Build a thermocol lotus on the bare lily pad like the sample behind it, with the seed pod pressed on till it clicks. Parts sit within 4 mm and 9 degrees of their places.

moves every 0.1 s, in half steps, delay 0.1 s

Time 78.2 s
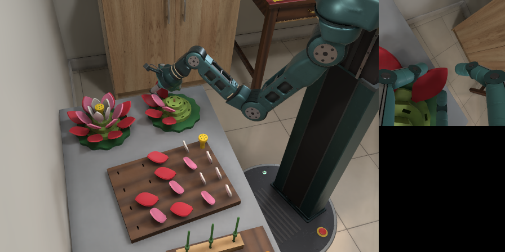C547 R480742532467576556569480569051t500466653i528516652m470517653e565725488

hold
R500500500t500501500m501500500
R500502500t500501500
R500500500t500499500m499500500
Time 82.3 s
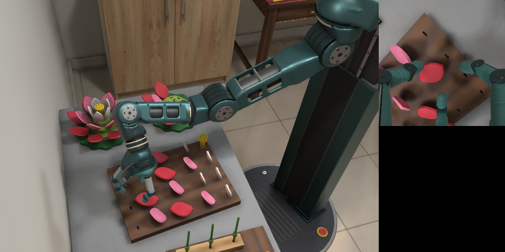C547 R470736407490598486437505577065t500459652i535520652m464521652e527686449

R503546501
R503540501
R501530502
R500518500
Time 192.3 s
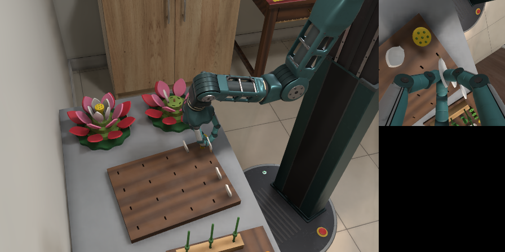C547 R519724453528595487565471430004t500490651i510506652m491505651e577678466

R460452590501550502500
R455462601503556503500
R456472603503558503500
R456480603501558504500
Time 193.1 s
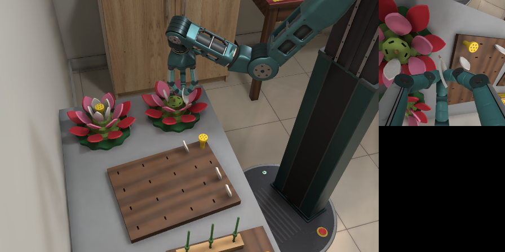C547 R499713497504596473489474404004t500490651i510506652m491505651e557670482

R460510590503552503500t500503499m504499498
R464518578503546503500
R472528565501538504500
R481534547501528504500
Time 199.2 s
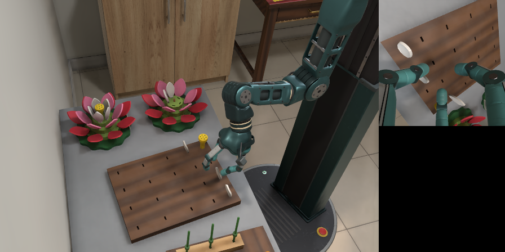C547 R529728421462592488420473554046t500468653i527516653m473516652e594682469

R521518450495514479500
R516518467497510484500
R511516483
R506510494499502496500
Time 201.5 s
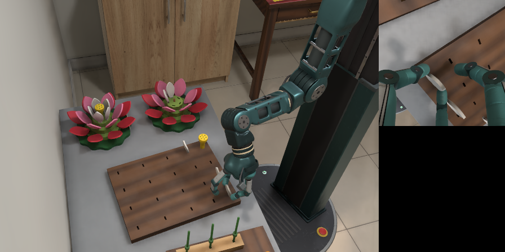C547 R535743414472595487422485561040t500472652i524514652m475515652e593682468

Rt500501499i498499499m501499499
Rt500503499i495497498m506497498
Rt500504498i495497497m507496497
R500500500499500503500t500505499i495497498
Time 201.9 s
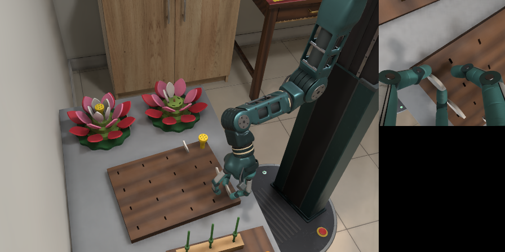C547 R535743414472595488422485561035t500473652i520511651m476514652e593682468

R504500501498500507500t500506498
R505496502496500508500
R503494501
R500490500t500504499i500500501m505497499
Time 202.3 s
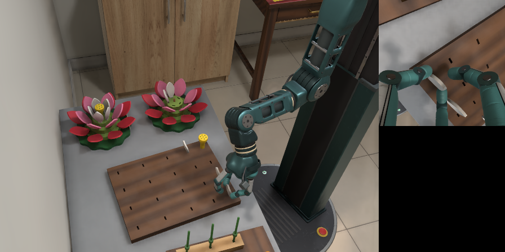C547 R536742414468594486423483561031t500474652i517510650m477513652e596682470

R500482500t500502500i502501502m503498500
R500474500i502501501
R500466500m503498499
R498460501t500504499i500500499m504497499
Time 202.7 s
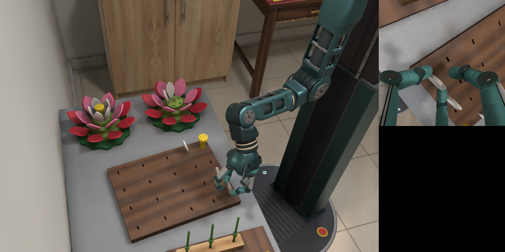C547 R536737414469594486422483561033t500474652i518511651m477513652e596682470

R496454501501498502500
R482454510503492509500
R461456527505482520500
R441460544506472530500
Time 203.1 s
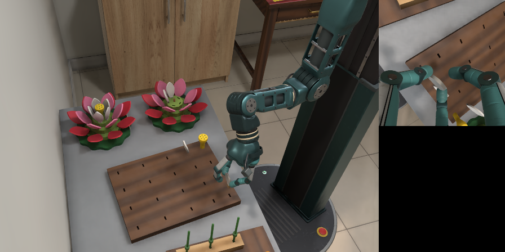C547 R532727417462591485420476555031t500475652i518510650m477513653e595682469

R429466557509462537500
R427470564514456540500m504497498
R434474566518454538500t500504499i499499500m505497498
R441480567518452534500i498499500m506496498
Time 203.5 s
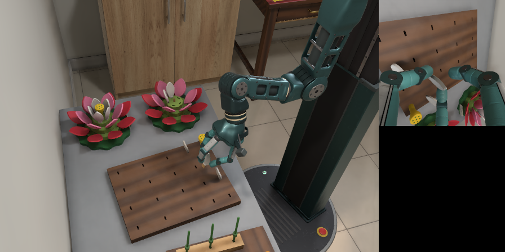C547 R516720431444580477417449525031t500475652i518510650m478513652e593682470

R445484568521450531500t500505499i497498500m506496498
R452488570526448525500
R461492571528448520500t500504498i500500501m504497498
R466496571529448515500t500503499i502501501m503498499
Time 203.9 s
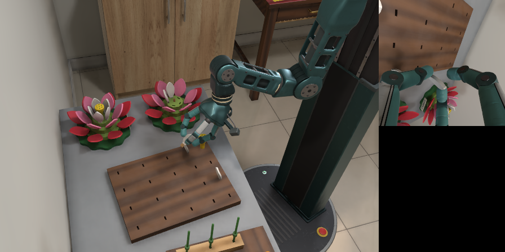C547 R505717446440573467427434484028t500476652i515509650m478512652e589681471

R471498574529446511500t500502499i503502501m502498499
R476498576529446505500t500501500
R482500576530446500500i502501501m501499500
R484500576530446496500i502501501
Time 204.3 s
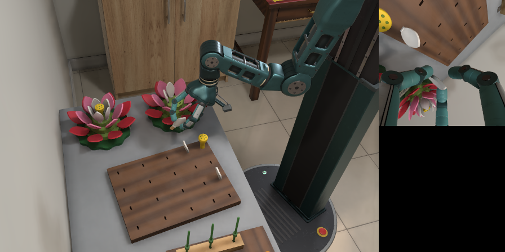C547 R500716463452579461445438443031t500475653i518511651m478513652e581680473

R489502576530446489500
R494502579529448486500
R496502580527448480500t500501499
R500502578526448476500
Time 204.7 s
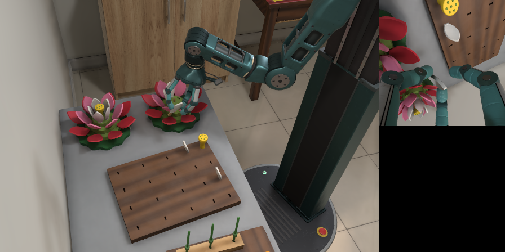C547 R499717480477590464469458415032t500475653i519511652m477513653e570676477

R503502575524450472500m501499499
R504502573523454469500t500501500
R505504568520458467500
R506508559517464469500
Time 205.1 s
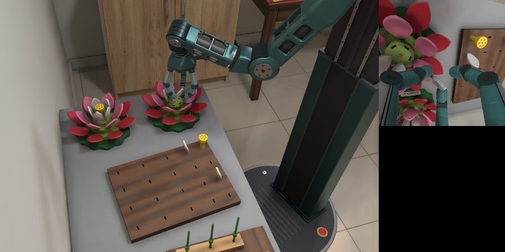C547 R501718497510597477495477403033t500474652i519511652m477513652e558670481

R507512550513470472500
R507520538509478478500
R504532522504488488500
R501534510502494495500
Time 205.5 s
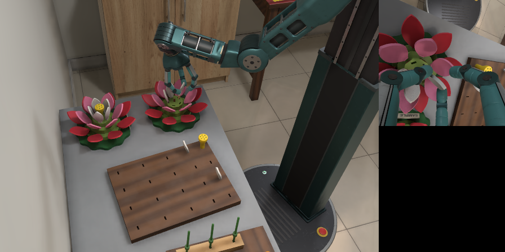C547 R503723506530594486508483402033t500474653i519511652m477513652e552666483

R501526502
R500514500
R501506497
hold
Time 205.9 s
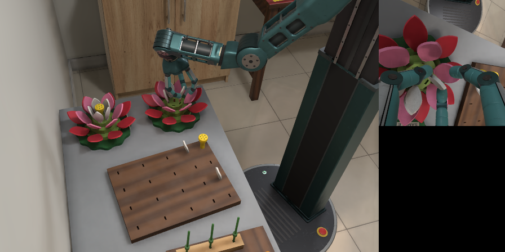C547 R503727506530594487509483402033t500474653i519511652m477513652e551666483

R500500500i501501500
hold
R498502501499500498500
R498506501499502496500
R498510501499502496500t500502499i499500499m502498499
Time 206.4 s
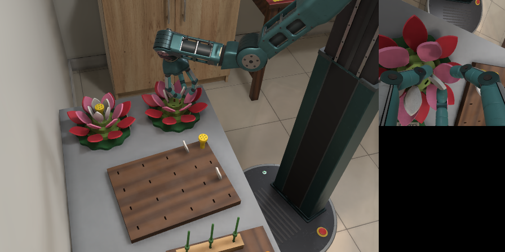C547 R503727506531594487509483402034t500474653i520512652m477513652e550665483

R500512500t500503499m503498499
R500510500i498499499
R500508500t500505498i496498499m506496498
R500506500t500506498i495497498m507496497
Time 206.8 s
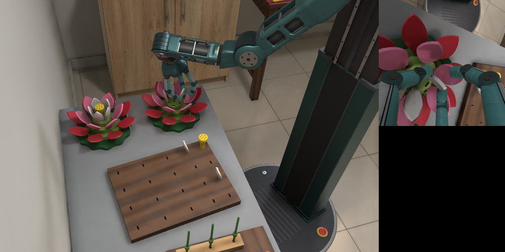C547 R503729506532594486508482402033t500475652i519511651m477513652e549664484

R500506500m507496498
Rt500503499i500500501m504497499
Ri502501501
R500500500t500502500i503502502m503498499
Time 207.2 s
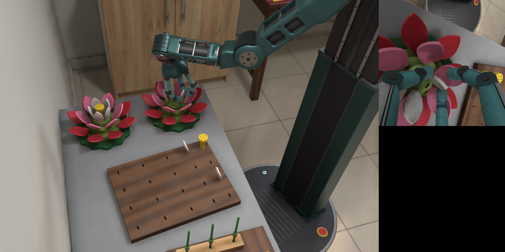C547 R503730506532594486508482402029t500476652i516509650m478513652e549664484

Rt500501500m502498499
Ri502501501
R500504500i502501500m502499499
R498510501497504499500
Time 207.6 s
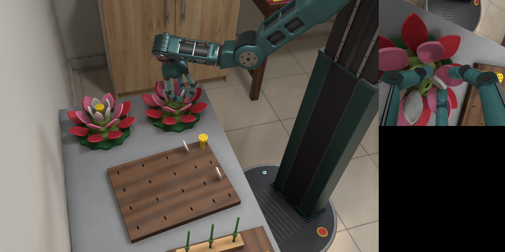C547 R503730506532594486508483402031t500475653i518511652m478513652e549664484

R498512501t500501499m501499499
R501510502
R500506500m501499500
Rt500502499i499499500m503498499
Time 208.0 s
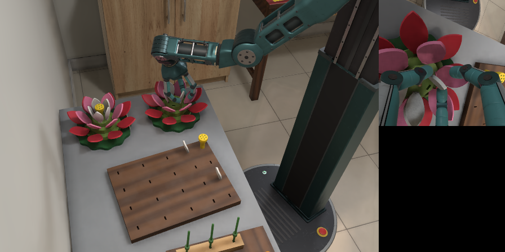C547 R502733507533593484506481402033t500475652i520511652m477513652e548663484

Rt500503499i498499499m505497499
hold
hold
R500502500t500502500m502499499
